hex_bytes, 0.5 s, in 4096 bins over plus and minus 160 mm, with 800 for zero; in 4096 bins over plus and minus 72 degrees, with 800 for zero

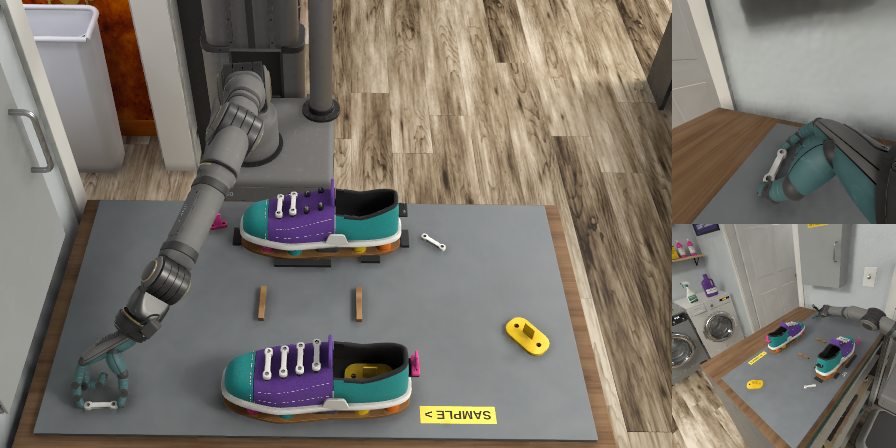R -364 1117 617, 3 69 -73, -100 0 -4, 33, tips 13 8 105, 13 71 106, 5 37 62. Base. Camera 1997, 1 75 67, 100 -1 0

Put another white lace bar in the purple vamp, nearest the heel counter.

8C66C36C88557FF7B0CA18038327F57FB7D37F48008017C3800800800
